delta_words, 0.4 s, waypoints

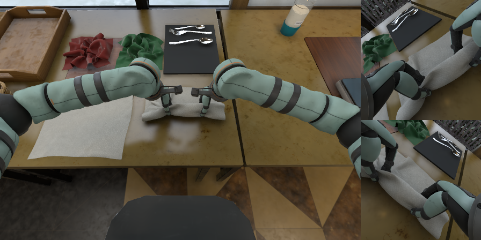R 72 512 303, -20 92 -34, 0 35 94, 12, tips 13 21 105, 18 47 106, 4 45 105. L -39 514 311, 23 91 -33, 1 -35 -94, 10, tips 13 -19 105, 20 -41 105, 3 -43 104. Base. Head 0 52. Camera 542, 0 89 46, 100 0 0

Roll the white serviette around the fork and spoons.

R up 5 near 12 tipnear 16 close 12t501515496i499489496m500497499 L up 5 near 15 tipnear 16 close 10t501481496i496511495m500503499 B500500500
